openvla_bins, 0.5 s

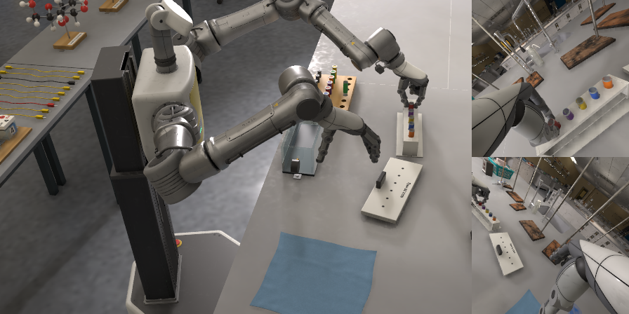R 259 -7 1408, 9 78 61, 100 -8 -5, 104, tips 9 -10 133, 25 112 135, 7 113 135, -11 113 131. L 569 -172 1930, 10 79 61, -95 -10 28, 4, tips 16 -36 134, 17 -62 136, 7 -48 68, -11 -46 60. Base. Camera 1184, -9 -78 -61

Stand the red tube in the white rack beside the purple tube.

128 128 128 128 128 128 255 128 128 128 128 128 128 128 128 128 128 128 128 128 129 129 128 128 128 0 127 140 132 126 117 132 128 128 128 128 128 128 128 128 128
